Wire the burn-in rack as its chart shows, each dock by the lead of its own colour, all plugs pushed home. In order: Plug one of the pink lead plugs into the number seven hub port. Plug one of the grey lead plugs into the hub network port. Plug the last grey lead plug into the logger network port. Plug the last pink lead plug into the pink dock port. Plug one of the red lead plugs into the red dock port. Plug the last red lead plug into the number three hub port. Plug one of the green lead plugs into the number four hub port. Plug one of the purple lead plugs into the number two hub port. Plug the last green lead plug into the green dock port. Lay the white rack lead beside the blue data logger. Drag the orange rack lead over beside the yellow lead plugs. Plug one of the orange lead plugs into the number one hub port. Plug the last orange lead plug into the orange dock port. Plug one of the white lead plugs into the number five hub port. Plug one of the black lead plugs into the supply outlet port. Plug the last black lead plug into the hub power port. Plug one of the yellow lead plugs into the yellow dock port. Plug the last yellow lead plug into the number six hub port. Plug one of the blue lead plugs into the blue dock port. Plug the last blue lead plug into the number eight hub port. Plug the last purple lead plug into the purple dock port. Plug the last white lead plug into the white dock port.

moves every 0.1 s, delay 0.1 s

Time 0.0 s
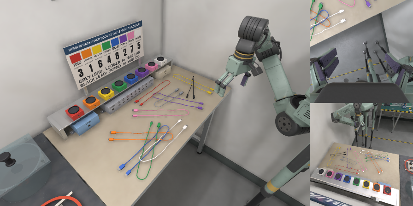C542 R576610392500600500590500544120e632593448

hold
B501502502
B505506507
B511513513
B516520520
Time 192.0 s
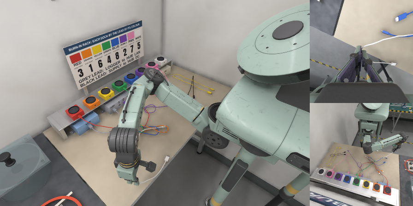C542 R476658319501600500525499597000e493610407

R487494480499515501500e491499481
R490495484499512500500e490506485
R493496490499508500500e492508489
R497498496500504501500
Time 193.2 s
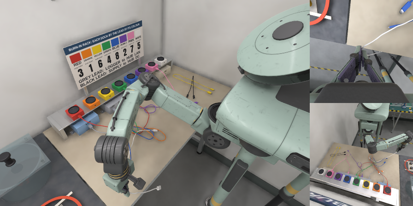C542 R471655310500600500548500588000e488609397

hold
hold
hold
hold
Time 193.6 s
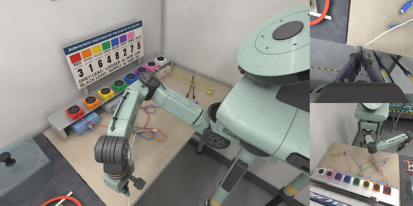C542 R471655310500600500548500588000e488609397

hold
hold
hold
hold
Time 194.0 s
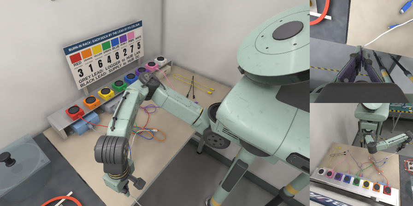C542 R471655310500600500548500588000e488609397

hold
hold
hold
hold
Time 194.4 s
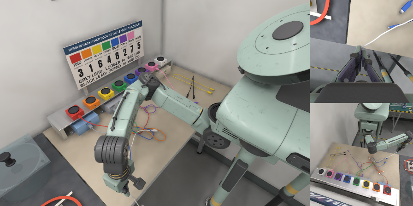C542 R471655310500600500548500588000e488609397

hold
hold
hold
hold
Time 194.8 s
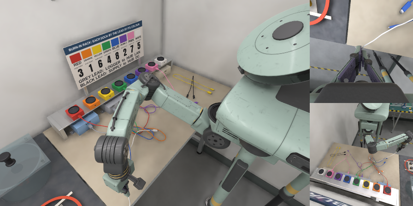C542 R471655310500600500548500588000e488609397

hold
hold
hold
hold
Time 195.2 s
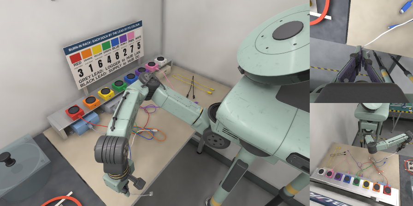C542 R471655310500600500548500588000e488609397

hold
hold
hold
hold
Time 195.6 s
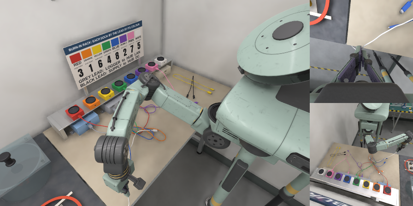C542 R471655310500600500548500588000e488609397

hold
hold
hold
hold
